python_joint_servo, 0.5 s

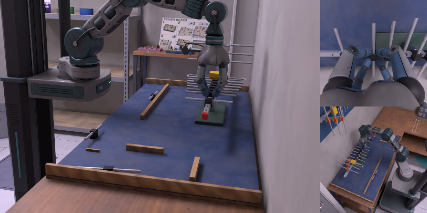R joints 53 -47 40 68 0 72 -51, 636 -186 141, 0 0 -100, 71 70 0, 24, tips 0 -21 157, 21 0 157, 0 22 157, -22 0 157. Torso joints 584. Base. Camera 696 -1388 445, -18 94 -29, 98 20 3
arm.servo_j([0.931, -0.819, 0.696, 1.181, -0.005, 1.261, -0.884])
arm.gripper.move(0.024)
arm.move_thumb(0.000, -0.021, 0.157)
arm.move_index(0.021, 0.000, 0.157)
arm.move_middle(0.000, 0.022, 0.157)
arm.move_ring(-0.022, 0.000, 0.157)
torso.move(0.584)
base.move(0.000, 0.000, 0.000)

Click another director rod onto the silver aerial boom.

arm.servo_j([0.931, -0.819, 0.716, 1.191, -0.005, 1.236, -0.884])
arm.gripper.move(0.008)
arm.move_thumb(0.000, -0.013, 0.154)
arm.move_index(0.009, 0.000, 0.152)
arm.move_middle(0.000, 0.010, 0.152)
arm.move_ring(-0.011, 0.000, 0.152)
